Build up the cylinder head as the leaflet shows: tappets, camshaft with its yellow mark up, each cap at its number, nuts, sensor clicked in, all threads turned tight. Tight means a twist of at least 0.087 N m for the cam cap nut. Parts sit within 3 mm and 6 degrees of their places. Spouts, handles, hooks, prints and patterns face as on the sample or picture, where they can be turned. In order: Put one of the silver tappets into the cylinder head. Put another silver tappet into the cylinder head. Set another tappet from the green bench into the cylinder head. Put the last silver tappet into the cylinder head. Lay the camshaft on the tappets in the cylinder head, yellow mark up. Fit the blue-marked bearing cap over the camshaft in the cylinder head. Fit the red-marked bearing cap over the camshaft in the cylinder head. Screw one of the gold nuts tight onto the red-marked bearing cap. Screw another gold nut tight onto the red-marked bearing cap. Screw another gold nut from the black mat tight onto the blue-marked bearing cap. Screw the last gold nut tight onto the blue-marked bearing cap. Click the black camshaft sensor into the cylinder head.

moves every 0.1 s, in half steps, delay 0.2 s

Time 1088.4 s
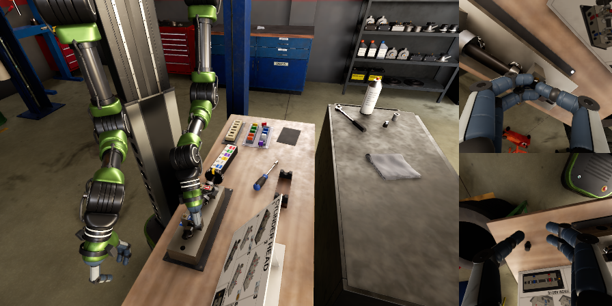C538 R414664330500600500539499592035t500473646i512525647m488525647e394607429 L467669373500600500525500403000t500509629i512487632m488499627e472601476

L498494501m500490503
Lt500502501i500501499m500494502
L501496502
hold
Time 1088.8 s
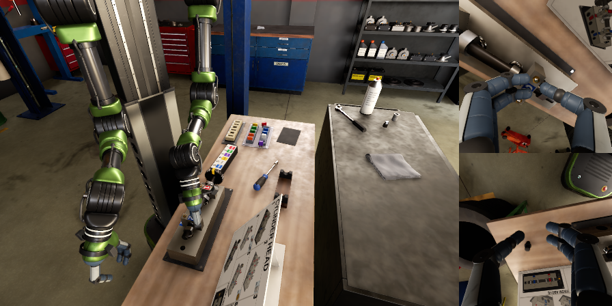C538 R414664330500600500539499592035t500473646i512525647m488525647e394607429 L467668373500600500525500403013t500516630i512484631m488486630e472601476

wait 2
R515508490498510501500 L500476504
R533520474498520501500 L504456509500498500500
R557538453501536502500 L522448534500484500500
R576552435501546502500 L544456569501468502500
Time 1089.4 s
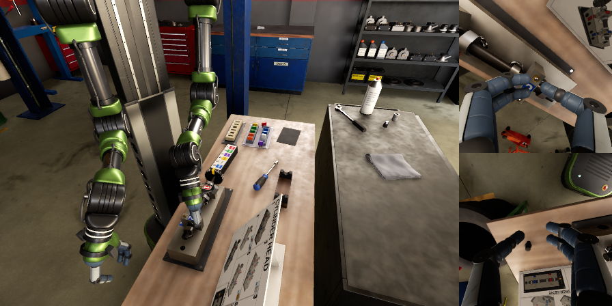C538 R416665329500600500543500590035t500473646i512525647m488525647e395606427 L467665373500600500525500403014t500516630i512484631m488486630e472602476

R587560424500554500500 L565472602501450502500
R588558423498554501500 L578486620500440500500
R576548437498548501500 L584496631500436500500
R559536452498538501500 L586502634500434500500
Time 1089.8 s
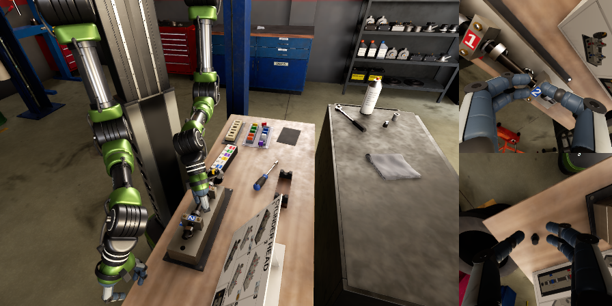C538 R428674318500600501565499576035t500473646i512525647m488525647e404603408 L475660386499600500545500411014t500516630i512484631m488486630e474605489

R534522472498524501500 L582504629502436499500
R517510487 L574504621501440497500
L562502600501450497500
L546502576501462497500
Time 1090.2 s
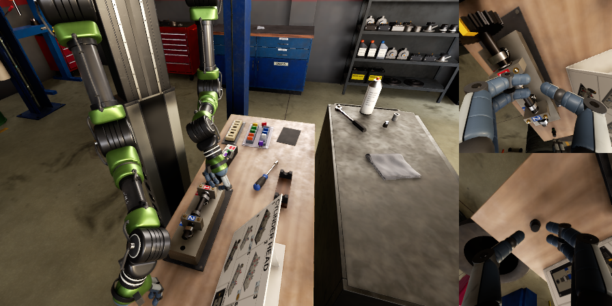C538 R436679311499600500577500564035t500473646i512525647m488525647e412597396 L488661406499600500573500432014t500516630i512484631m488486630e476607505

R501498502 L529500547
L516500524
L506500510500496500500
hold
